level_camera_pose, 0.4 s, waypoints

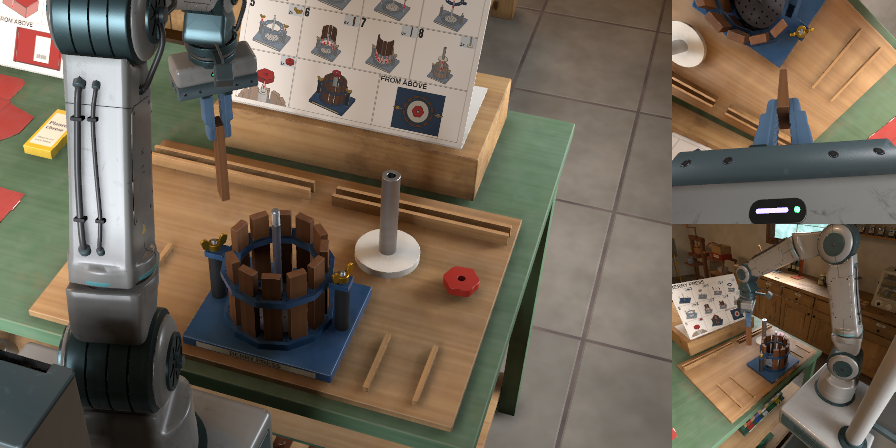R -159 898 1230, 0 100 0, -93 0 -36, 11. Base. Camera 1186, 0 66 75, 100 -1 0
R460724558500600500407500464011 B500500500

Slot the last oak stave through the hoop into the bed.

R463722535500600500400500501000
